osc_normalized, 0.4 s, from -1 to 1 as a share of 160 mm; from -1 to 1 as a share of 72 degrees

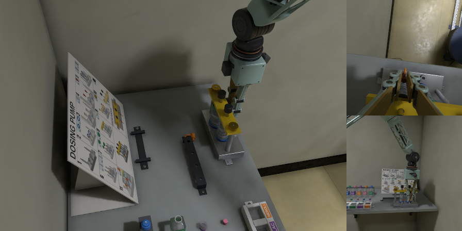R 261 -753 90, 0 0 -100, 1 100 0, 13. Base. Camera 658 -42 885, -18 -66 -73, -98 22 4

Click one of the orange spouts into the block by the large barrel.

[-0.001, 0.003, -0.092, 0.000, 0.000, 0.010, 0.92, 0.000, 0.000, 0.000]
